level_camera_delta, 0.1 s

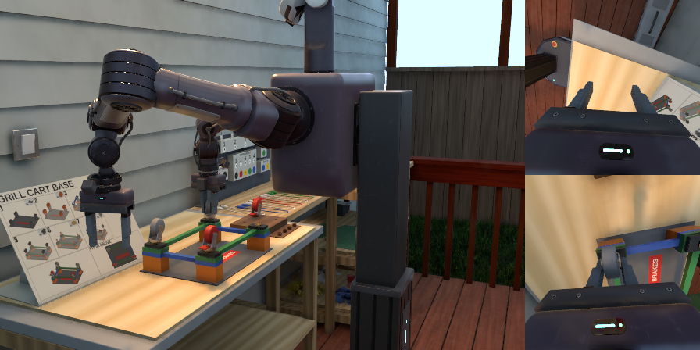R -179 440 1791, 1 100 0, 86 -1 -52, 30. L -348 369 1202, 0 100 0, -98 0 22, 70. Base. Camera 564, 0 18 98, 100 0 0

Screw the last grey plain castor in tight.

R500500501500493501493 L500500500 B500500500
